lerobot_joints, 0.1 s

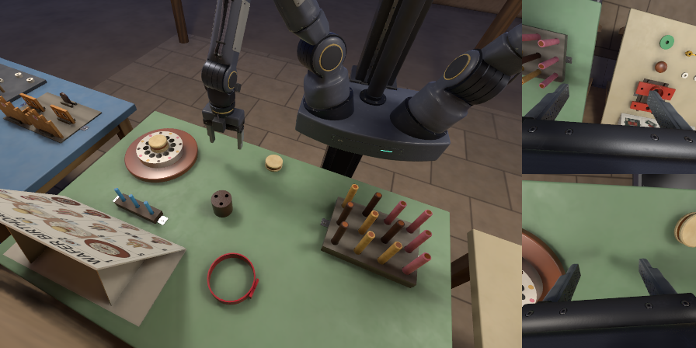R joints 55 18 13 123 -39 31 -10, 280 -423 92, 0 0 -100, 0 100 0, 82. L joints 3 11 -4 94 -20 73 -1, 426 324 305, 0 0 -100, 0 100 0, 110. Torso joints 579. Base. Camera 813 -169 659, -61 -16 -78, -28 96 3
{"right_j1.pos": 54.6, "right_j2.pos": 18.1, "right_j3.pos": 13.2, "right_j4.pos": 123.0, "right_j5.pos": -38.8, "right_j6.pos": 30.9, "right_j7.pos": -10.3, "right_grip.pos": 74, "left_j1.pos": 2.6, "left_j2.pos": 11.3, "left_j3.pos": -4.4, "left_j4.pos": 94.3, "left_j5.pos": -20.0, "left_j6.pos": 72.9, "left_j7.pos": -1.2, "left_grip.pos": 100, "t1.pos": 579.2, "forward.pos": 0.0, "left.pos": 0.0, "turn_left.pos": 0.0}

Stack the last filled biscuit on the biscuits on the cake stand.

{"right_j1.pos": 46.4, "right_j2.pos": 16.8, "right_j3.pos": 10.2, "right_j4.pos": 131.3, "right_j5.pos": -45.4, "right_j6.pos": 26.9, "right_j7.pos": 3.1, "right_grip.pos": 74, "left_j1.pos": 2.7, "left_j2.pos": 11.3, "left_j3.pos": -4.4, "left_j4.pos": 94.3, "left_j5.pos": -19.9, "left_j6.pos": 72.9, "left_j7.pos": -1.3, "left_grip.pos": 100, "t1.pos": 579.1, "forward.pos": 0.2, "left.pos": 0.0, "turn_left.pos": 0.0}
